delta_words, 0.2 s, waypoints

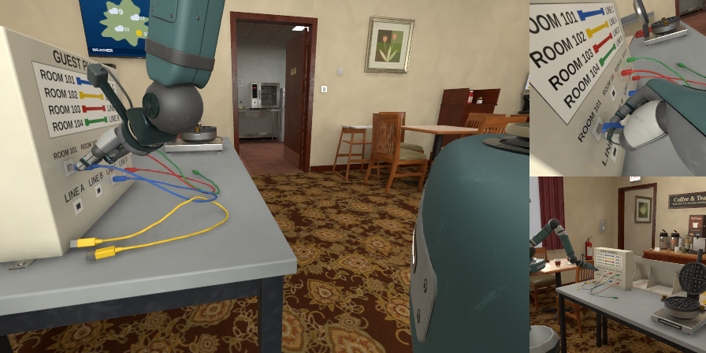R -320 103 432, -84 52 -15, -13 7 99, 0, tips 15 37 124, 17 60 125, 6 45 63. Base. Camera 1023, 0 28 96, 100 0 0

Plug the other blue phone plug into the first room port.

R left 6 near 4 tipaway 0t505531484i505468483m500500500 B500500500
